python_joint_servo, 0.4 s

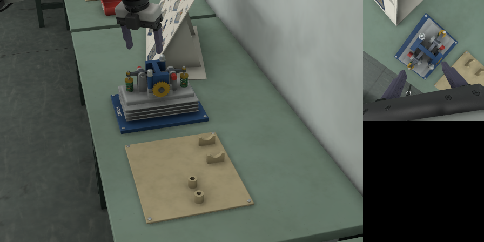R joints -69 100 81 103 86 91 114, 745 156 1064, 15 5 -99, 53 -85 4, 79. Torso joints 690. Base. Camera 82 -1001 1695, 47 69 -55, 83 -56 -1
arm.servo_j([-1.210, 1.738, 1.412, 1.790, 1.500, 1.589, 1.988])
arm.gripper.move(0.079)
torso.move(0.690)
base.move(0.000, 0.000, 0.000)

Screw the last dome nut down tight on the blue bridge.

arm.servo_j([-1.391, 1.776, 1.283, 2.134, 1.504, 1.555, 1.804])
arm.gripper.move(0.110)
